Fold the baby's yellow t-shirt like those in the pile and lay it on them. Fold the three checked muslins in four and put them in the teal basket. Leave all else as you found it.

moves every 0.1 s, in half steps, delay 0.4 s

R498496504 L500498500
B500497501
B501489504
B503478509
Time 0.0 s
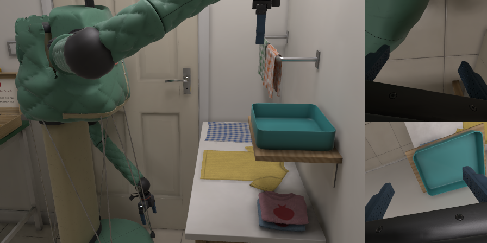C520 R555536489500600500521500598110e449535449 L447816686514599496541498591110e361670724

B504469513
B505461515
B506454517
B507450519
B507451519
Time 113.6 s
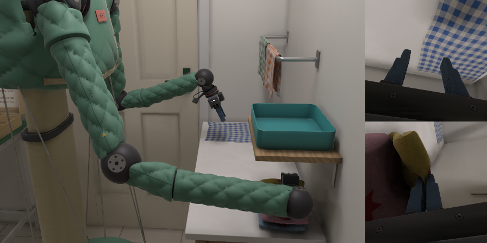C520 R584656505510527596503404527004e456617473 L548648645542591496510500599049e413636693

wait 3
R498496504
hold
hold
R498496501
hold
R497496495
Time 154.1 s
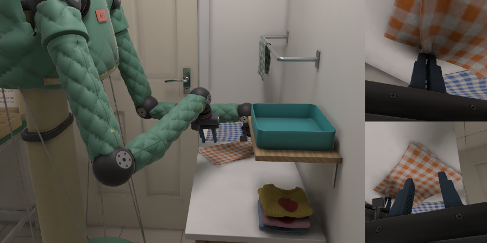C520 R528652588520594527404514524038e451616468 L589676622538588528440500580004e455636661

L497502502
hold
hold
hold
L499494498508504505500
L499484494516510511500
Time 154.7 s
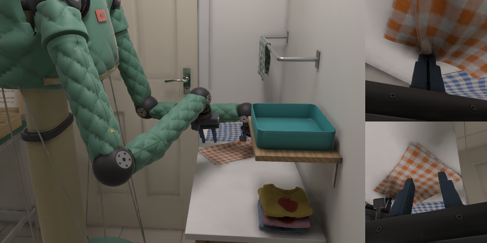C520 R528652589520594527404514524038e451616468 L589676623538588528440500580002e454636661

L501484490520512513500
L504488488520510513500
L503494482521510515500e550482486
L505492478523510514500e553480484
L502496477525510513500
L504498479522510512500
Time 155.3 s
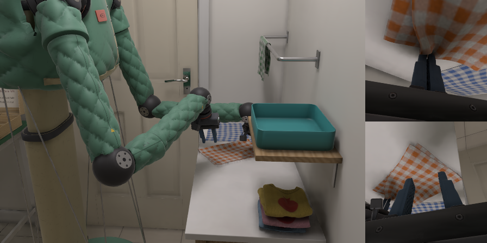C520 R528652589520594527404514524038e451616468 L589674621534587534445489583002e459634661

L502498485519510512500
L500496493511508507510
L500496496494506499507
L500496500478502490513
L498498501470500486500
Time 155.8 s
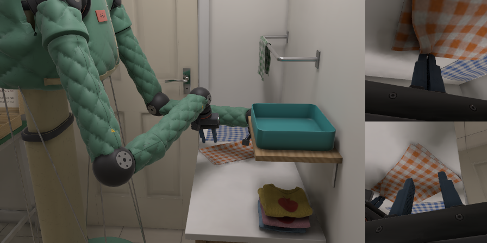C520 R528652588520594527404514524038e451617468 L591674616527583549455466583002e469630657

L499500498469500484506
L503502493469500484500
L504506491470500486500
L506504487477500489500
L505502485483500492500
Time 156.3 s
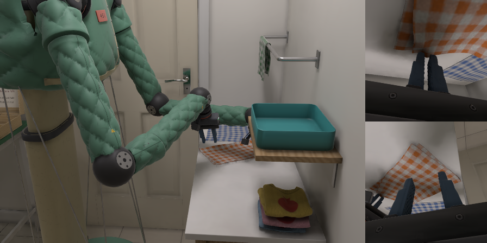C520 R528652588520594527404514524038e451617468 L591674614532585541458474587015e466631659

L509498480
L510498478
L511496477
L508496479500500500506
L499490484496492500500e517494482
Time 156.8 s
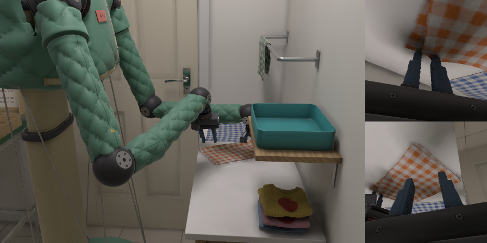C520 R528652588520594527404514524038e451617468 L593675611541588521456499590016e459634660

L493480488491486501506e510496478
L489462493488482503500e505498474
L483446496489480505505
L477432498489478505500
L476428499488480503500
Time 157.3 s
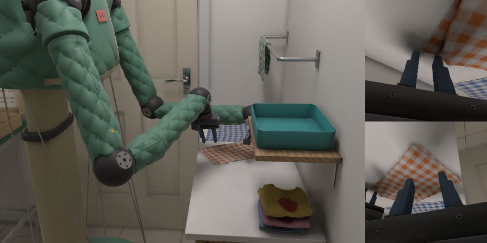C520 R528652588520594527404514524038e451617468 L595675605541589521454501589022e462633655

L484450501492488503500
R499498503
hold
L499498503
hold
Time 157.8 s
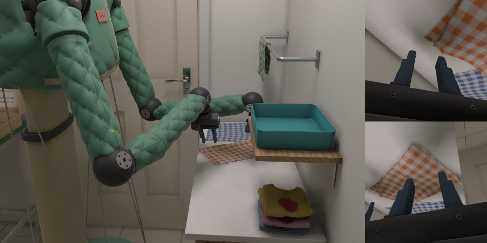C520 R528652588520594527404514524038e451616468 L591660604535592517439509579033e460634649

hold
hold
L498496501
hold
hold
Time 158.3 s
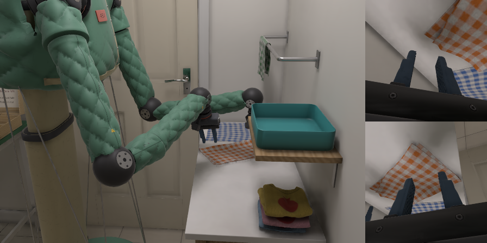C520 R528652589520594527404514524038e451616468 L590658604534592517437509577033e460634648

hold
R496498490498494501500 L481492526490486504503
R496498479499488503503 L462486549484474508504
R498500478499484503500 L454486559480470510500
R500500481499484503500 L455488556480470510500e474508495
R503502486499484503500 L458492550480470510500
R507504489499484503500 L458494547480470510504
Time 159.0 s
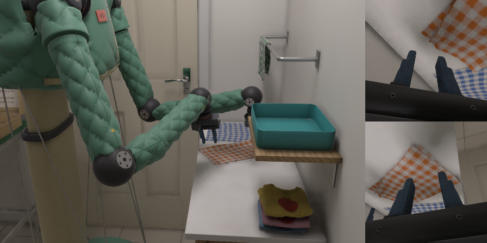C520 R528652587519594527403513521038e451616467 L588658607531594515432511573033e459635648

R509506495499484503500 L459496540480470510500
R510504496498484504500 L457498533481470512500
R509504499498484504500 L459498525481470512500
R513504502499484503500 L459498518480468510500
R522506510499484503500 L459500514480468510500
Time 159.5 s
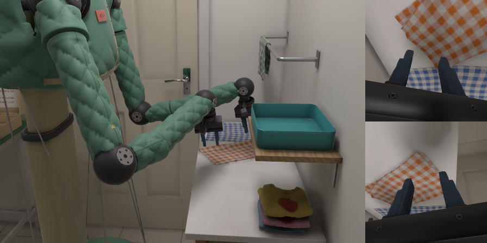C520 R529654582512595529401511506041e454612462 L577655620520598504414515549041e449638646

R534510517499482506500 L456504513482470509500e475500466
R545512527497482507500 L455510511482470509500e471504487
R553514533498482504500 L456514513482468509500e471506502
R556516538498484504500 L459516509482468509500e471504492
R557516540498484504500 L460516508481468507500e471502492
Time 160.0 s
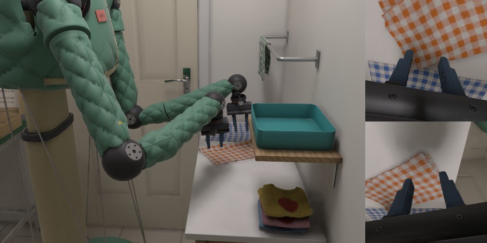C520 R534656583505595529401508491041e460609463 L566656625511599491403513520041e440639636

R554516537498482504500 L466516502481470507500e475502501
R550518535498482504500 L472520503482470509500e480504513
R539520530498486504500 L479518501484474508500e486504516
R532520525498490501500 L486520499486476504500e487502501
R525524522500492500500 L489522497490482499500e486500490
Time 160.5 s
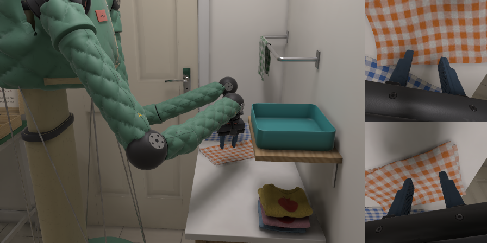C520 R549661592495596527403502475041e474607475 L555660627509597477401507489041e430640633

R522526517 L491526494492486498500e487500506
R518528515500496500500 L493528493494488499500e488504526
R513526513 L496528493496490498500e492502517
R506516510499498498500 L498518497497494499500
hold
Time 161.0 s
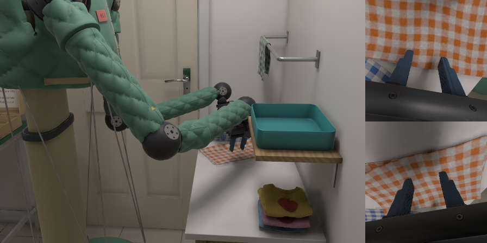C520 R559667599490596526407500464041e484606487 L551666627511594467405500468041e423641634

hold
hold
hold
hold
hold
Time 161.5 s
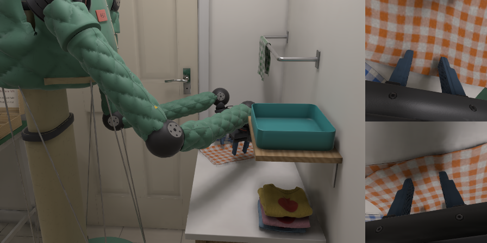C520 R561672601490596525407500463041e485606492 L551671626514593465407500463041e419641636

R497496499
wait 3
R500502500 L497502499
R500508500 L497508499
R498510501 L497512499
R497508499 L498510501
R497508499 L498510501
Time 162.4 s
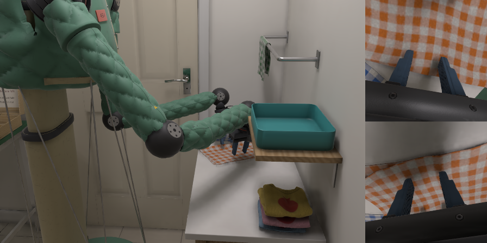C520 R561672601490596525407500463041e485606491 L551671626514593465407500463041e419641636

R497510499 L498510501
R498510501 L499512498
R498508501 L500510500
R498504501 L498504501
hold
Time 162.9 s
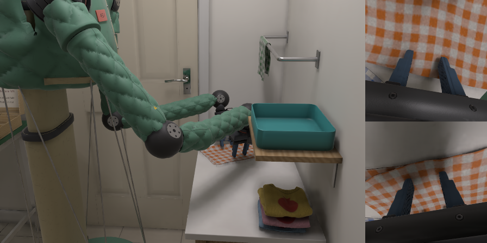C520 R561675601490596525407500463041e485607492 L551674625514593465407500463041e418641636

hold
hold
hold
R498502501500500500496 L498502501500500500497
hold
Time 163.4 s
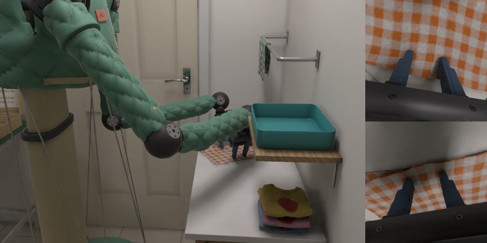C520 R561676601490596525407500463041e485607493 L551676625514593465407500463041e418641636

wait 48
R497502499500500500496 L497502499500500500495
hold
hold
hold
R498502501500500500495 L498502501500500500496
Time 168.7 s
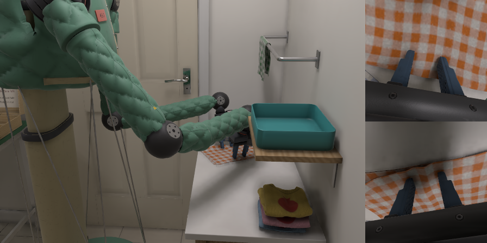C520 R561676601490596525407500463037e485607493 L551676625514593465407500463038e418641636

hold
R498502501500500500496 L497502499500500500495
hold
R497502499500500500496 L497502499500500500496
hold
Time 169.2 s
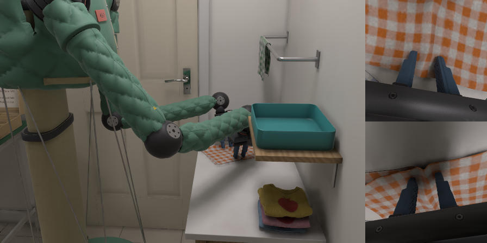C520 R561676601490596525407500463029e485607493 L551676625514593465407500463029e418641636

R497502499500500500495 L498502501500500500495
hold
R497502499500500500496 L498502501500500500496
hold
R498502501500500500496 L497502499500500500497
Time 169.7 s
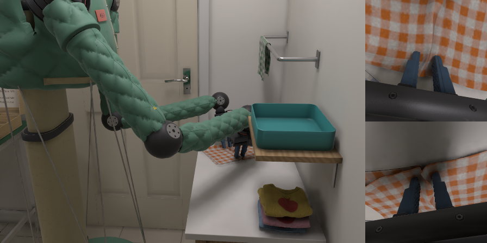C520 R561676601490596525407500463021e485607493 L551676625514593465407500463021e418641636

hold
L497502499500500500497
hold
R497502499500500500497
hold
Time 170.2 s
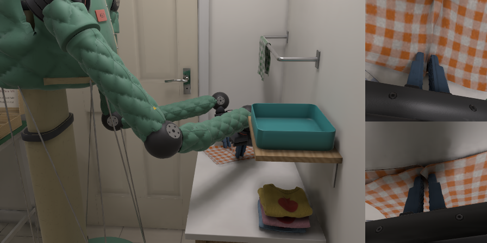C520 R561676601490596526407500463009e485607493 L551676625514593465407500462010e418641636

hold
L497502499500500500495
hold
hold
hold
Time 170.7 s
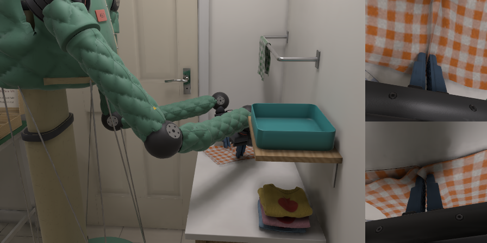C520 R561676601489596526407500462005e485607493 L551676625514592465407500462005e418641636

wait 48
R497494499 L498492501
R497482499 L497482502
R498474501 L498472501
R497468499 L496468500
R497466499 L496464500
R497464499 L497464502
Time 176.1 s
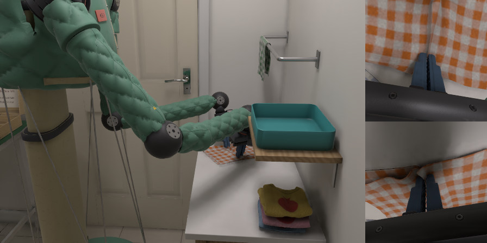C520 R561676601489596526407500462004e485607492 L551675625514592465407500462002e418641636

R498464501 L498464501e520500506
R499462498499500498500 L498462501
R498460501501500497500 L498460501502502499500
R498456501501500494500 L498456501502500496500
R496454500501500494500 L497452502503500493500
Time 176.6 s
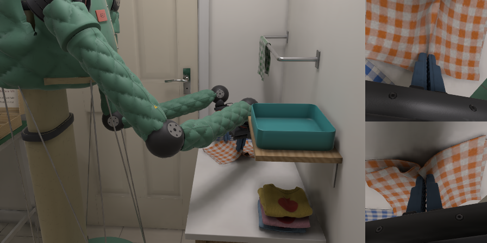C520 R561668601490596526407500463004e486606490 L551667626515592465407500462002e419641635

R494450499501500494500 L494450501503500493500
R493448500503500493500 L494450501503500493500
R494448501503500493500 L493448500503500493500
R494448501503500493500 L491448501501500494500e510500505
R493446500503500493500 L491446501501500494500
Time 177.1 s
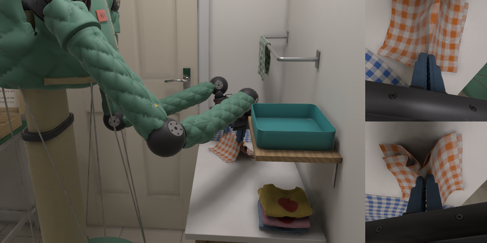C520 R561657601493596527407504463004e487603487 L551656626517593466407504463002e420641636

R490446499504504491500 L491446501504504491500
R489444497503506486500 L490444499505506485500
R484444493504508483500 L488444496506508482500
R480444487506510482500 L486444490506510482500
R474444481507510481500 L484444486506512480500
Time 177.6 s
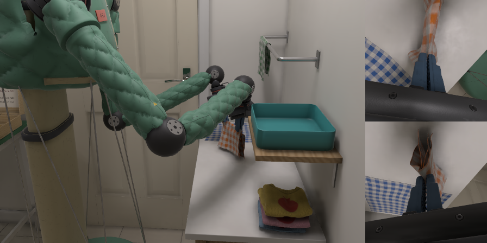C520 R560643601499596529408511463004e487601483 L549643626523592468408510463002e420641636

R471440480506510480500 L482442483506510480500e494502518
R469440477506510480500 L481440481506510480500
R467444478506510482500 L481442481506510482500
R479464485503506489500 L488464488503506489500
L495486496
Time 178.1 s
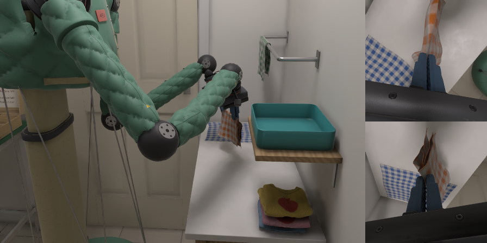C520 R555629597517593533408527472004e482600474 L546628623535589471408527472002e417641638

R499498503500500500500
hold
hold
hold
hold
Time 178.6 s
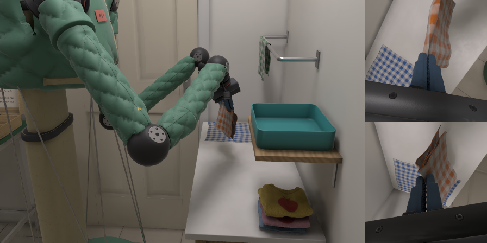C520 R550620593529589535410538478004e477600466 L543619619543586472410537478002e415642640

R495498503 L497498502
hold
hold
hold
R499496503
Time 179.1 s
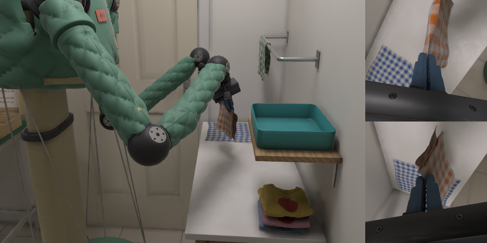C520 R550620593528589535410537478004e477600466 L543619620543586472410537478002e415642640

hold
hold
hold
hold
hold
